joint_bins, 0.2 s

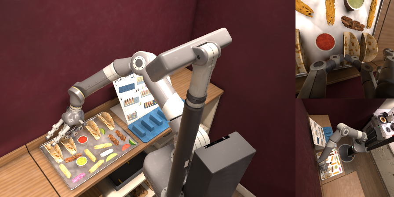R joints -3 57 39 88 -32 47 -76, 576 389 949, -8 32 -95, -24 92 33, 0, tips 0 -14 175, 30 114 165, 0 7 177, -30 114 165. Torso joints 862. Base. Camera -422 524 2083, 63 -39 -67, -48 -87 5

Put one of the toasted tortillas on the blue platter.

128 128 128 128 128 128 128 0 128 128 128 128 124 130 128 128 128 128 124 130 128 128 128 128
